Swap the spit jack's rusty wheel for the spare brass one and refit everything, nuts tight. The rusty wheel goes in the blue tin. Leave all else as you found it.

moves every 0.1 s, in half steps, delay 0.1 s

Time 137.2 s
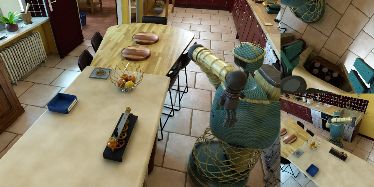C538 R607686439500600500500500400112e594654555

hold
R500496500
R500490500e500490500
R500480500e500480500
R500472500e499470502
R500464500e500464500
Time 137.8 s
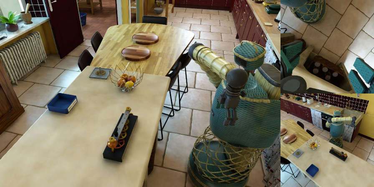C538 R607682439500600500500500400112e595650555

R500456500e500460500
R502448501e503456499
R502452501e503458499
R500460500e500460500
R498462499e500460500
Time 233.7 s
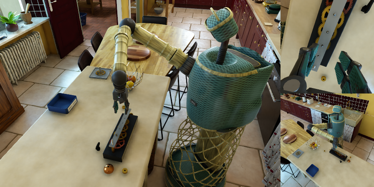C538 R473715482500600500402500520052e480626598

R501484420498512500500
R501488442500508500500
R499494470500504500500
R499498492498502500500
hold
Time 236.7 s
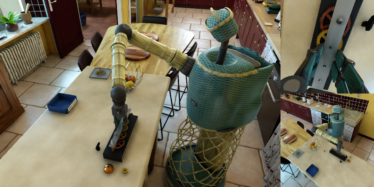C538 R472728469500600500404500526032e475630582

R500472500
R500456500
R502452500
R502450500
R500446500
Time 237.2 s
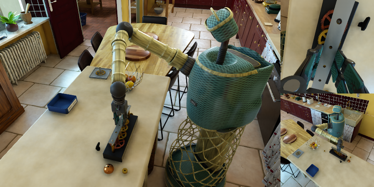C538 R472719469500600500404500526032e477626584

R518454494
R551476486
R574506479
R584534477
R580552479
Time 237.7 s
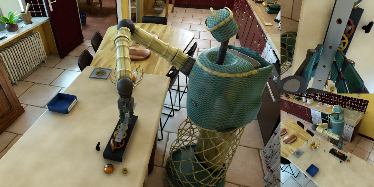C538 R486717465500600500404500526032e479621579

R575562481
R565568484
R553574485
R537578489
R522582494e480538460
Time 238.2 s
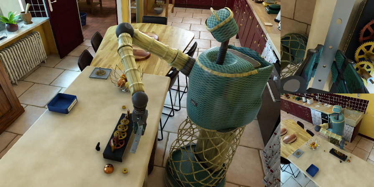C538 R502737461500600500404500526032e477625565

R512580499
R506574499
R502558500
R500538500
R500518502
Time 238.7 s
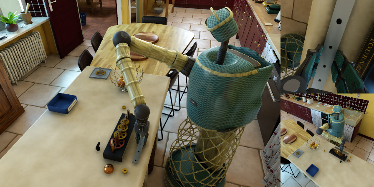C538 R504756460500600500404500526032e473634558

hold
hold
hold
R500500498500500500520
hold
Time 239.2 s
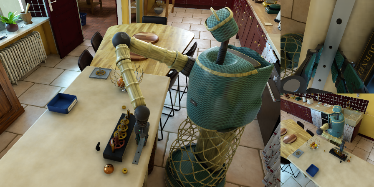C538 R504756460500600500404500526038e473634557

hold
R502500500
R502496500
R500474500
R500450502
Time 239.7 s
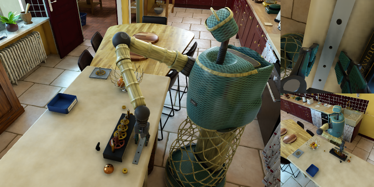C538 R504754460500600500404500526052e473633558

R497426508
R491414515
R480412524
R471420537
R462430549
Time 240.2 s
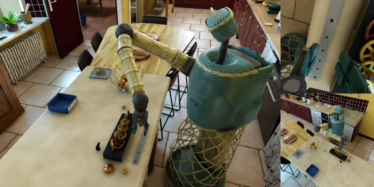C538 R500732466500600499404500526052e478624573

R455444560
R450458569
R446468571
R446472573
R450476571e511520583
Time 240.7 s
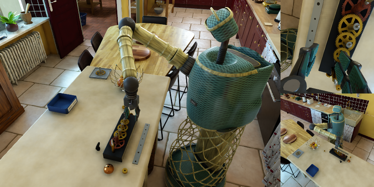C538 R486720485500600499404501526052e481624599

R461482556
R469486539
R485492517
R496498504
hold
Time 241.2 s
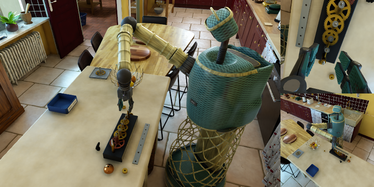C538 R479717494500600499404501526052e483627610

hold
R502522498502500500485
R502544496
R500556496
R500558498
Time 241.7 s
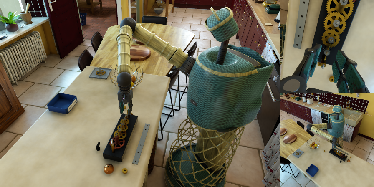C538 R479725494501600501404500526037e481629607

R502550500
R502536500
R502518500
R502506500
hold
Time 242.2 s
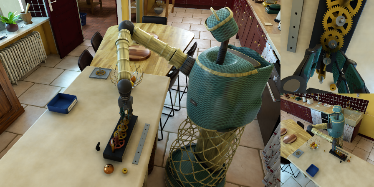C538 R479734494500600500404500526037e479632605

hold
R500498500500500500463
hold
hold
hold
hold
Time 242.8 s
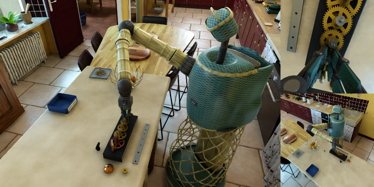C538 R479734494500600500404500526012e479632606

hold
R502486500
R502462500498500502500
R502442500
R500430500500500500500
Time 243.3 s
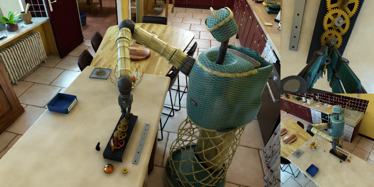C538 R479726494500600500404500526012e481629608

R500428500e515482515
R500426500
R499426514
R495426537
R491456561
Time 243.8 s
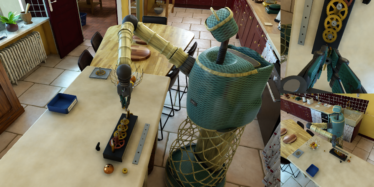C538 R479706498500600500404500526012e487625616

R489506581
R485546586
R487562579
R492572567
R495578553e504554546
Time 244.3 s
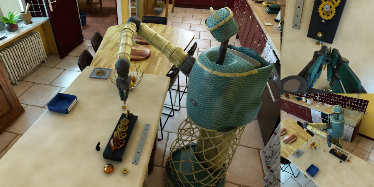C538 R475717519500600499404500526012e491637636

R495584537e496550528
R496584520e491540513
R499582510
R502576504
R502560500
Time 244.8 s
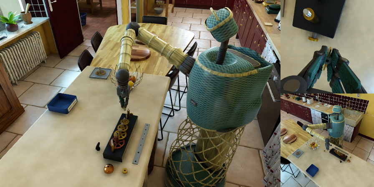C538 R474740525500600500403500526012e489647639

R502540498
R502520500
R502508500
hold
hold
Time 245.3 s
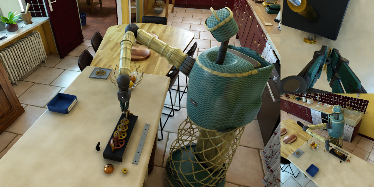C538 R475746525500600500404500526012e487649638

R500500500500500500525
hold
hold
hold
R500484498
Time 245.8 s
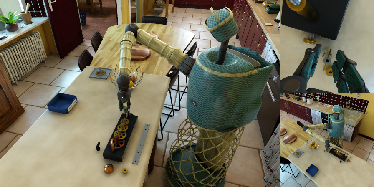C538 R475746525500600500404500526037e487649638

R500458498
R501430492
R504410482
R504408459e500456472
R504420433e487446441
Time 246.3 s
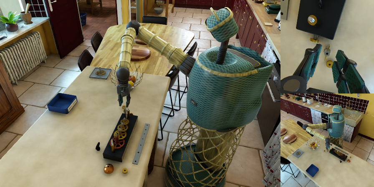C538 R475727521500600499404500526037e490641637

R504438409e476442414
R507456397e471450400
R509466393e473452394
R507470393e476456392
R506488409e482472409
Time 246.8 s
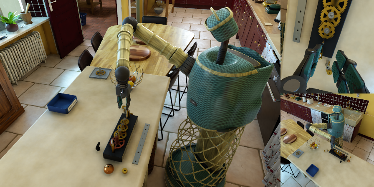C538 R476714494500600500404500526037e483627610

R505514437e484492435
R501524468
R499514490
hold
hold
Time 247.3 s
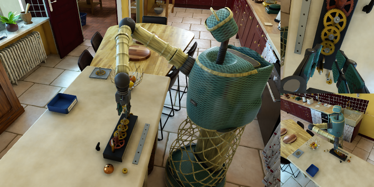C538 R477717485500600500404500526037e481626600

hold
R500522500
R500544500
R500556498
R500556498
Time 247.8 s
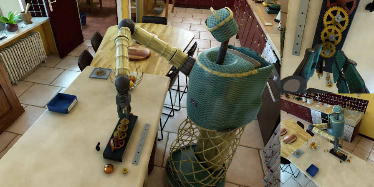C538 R477725485500600500404500526037e479628598

R502548500
R502536500
R500520500
hold
hold
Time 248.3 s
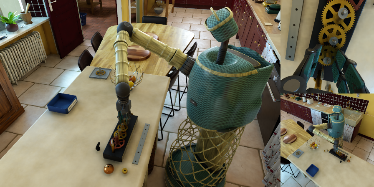C538 R477734485500600500404500526037e477631597

hold
R502498500500500500463
hold
R502500498
hold
hold
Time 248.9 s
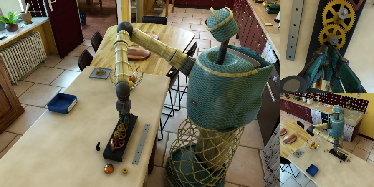C538 R477733485500600500404500526012e477631597

hold
R502486500
R502460500
R502436500
R502426500
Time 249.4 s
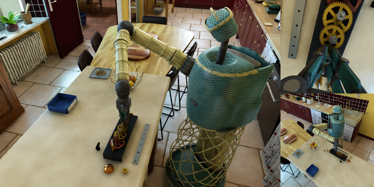C538 R477726485500600500404500526012e479628598

R500422500
R500418500e517478515
R495414508
R482412526
R468446547
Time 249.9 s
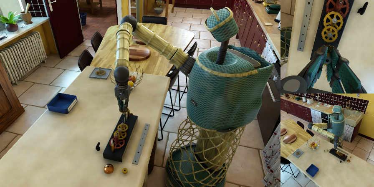C538 R475703487500600500404500526012e484622605

R455506564
R448552571
R452570568
R457578564
R465580555
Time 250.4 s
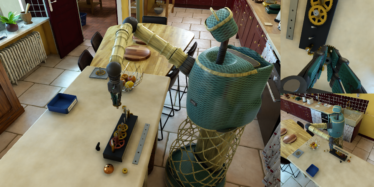C538 R462715506500600499404501526012e485633622

R470584545
R477590534e488548519
R484590521
R493584511
R498566504
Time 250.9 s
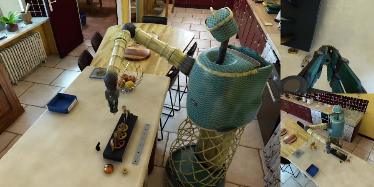C538 R456740514500600500404500526012e482645626

R500544500
R502522500
hold
R502500498
hold
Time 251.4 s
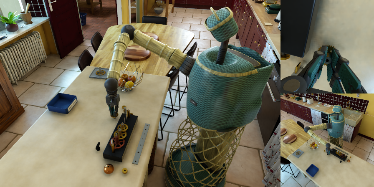C538 R456746515500600500404500526012e480647625

hold
R500500500500500500525
hold
hold
hold
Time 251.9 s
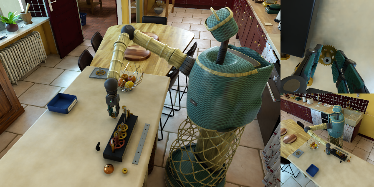C538 R456746515500600500404500526037e480647625

R502486498
R502460498
R505438490
R514424473
R524428448
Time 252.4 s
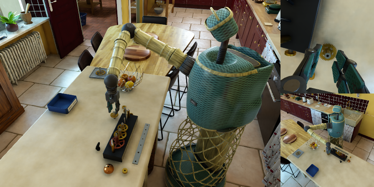C538 R458734512500600499404500526037e482642624

R533446423
R540462410e483466421
R542466406
R540466408
R540466410
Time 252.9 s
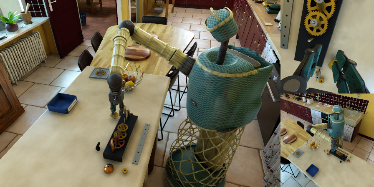C538 R468722488500600500404500526037e479631603

R537472420
R529478437
R517486462
R507494485
hold
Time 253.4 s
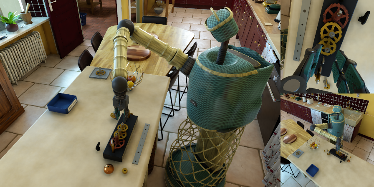C538 R474717474500600500404500526037e479625589

hold
R500522500
R500546500
R498558500
R500558500
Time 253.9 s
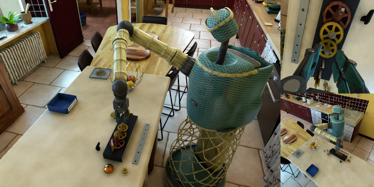C538 R474725474500600500404500526037e477628588

R502550500
R502538498
R500520498
hold
hold
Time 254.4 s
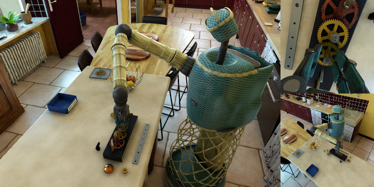C538 R474734474500600500404500526037e475632586

hold
R500500500500500500463
R500500500
hold
hold
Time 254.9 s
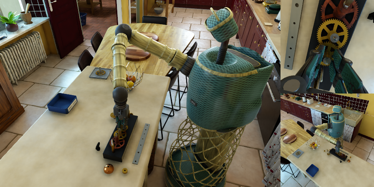C538 R474734474500600500404500526012e475632586

hold
hold
R502494500
R502472500
R502448500
R502432500
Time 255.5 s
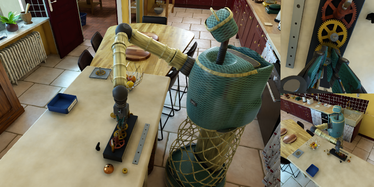C538 R474728474500600500404500526012e476629588

R500428500e512482517
R500428500e512482517
R494428505e516478517
R474450520e511490529
R451480538e504510542
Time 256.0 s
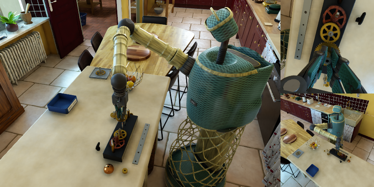C538 R471710476500600500404500526012e480625593

R436520550e496528545
R432552552e490538541
R440570545500500500500e487542533
R451576538
R463580531
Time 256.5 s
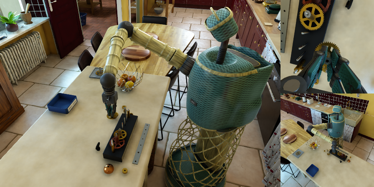C538 R455724489501600500403501526012e477635603

R474582522
R483582512
R492572505
R500552502
R502530500
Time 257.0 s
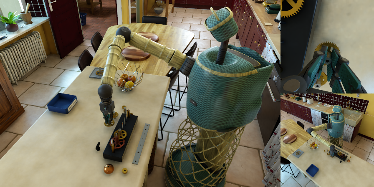C538 R450745493500600500403500526012e473643603

R502512500
hold
hold
R500500498500500500525
hold
